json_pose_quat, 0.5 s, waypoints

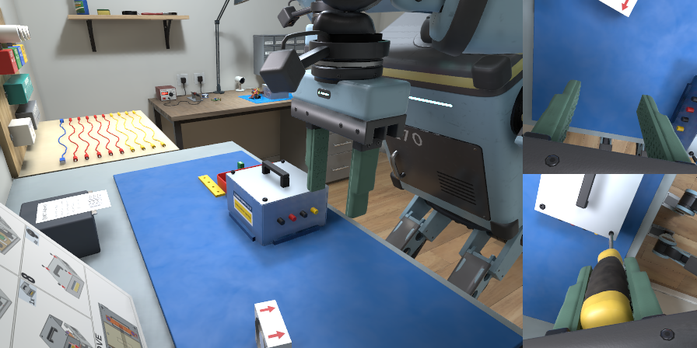R 426 28 246, 2 -2 -100, -81 -59 0, 29. L 560 224 202, 0 -1 -100, 1 -100 1, 55. Base. Camera 779 472 365, -42 -81 -40, -88 47 -1
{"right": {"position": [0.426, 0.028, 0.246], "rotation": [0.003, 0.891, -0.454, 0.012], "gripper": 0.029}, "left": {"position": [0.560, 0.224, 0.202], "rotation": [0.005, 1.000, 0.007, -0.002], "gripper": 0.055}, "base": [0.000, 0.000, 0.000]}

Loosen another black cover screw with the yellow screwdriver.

{"right": {"position": [0.426, 0.029, 0.236], "rotation": [0.001, 0.953, -0.303, 0.012], "gripper": 0.000}}
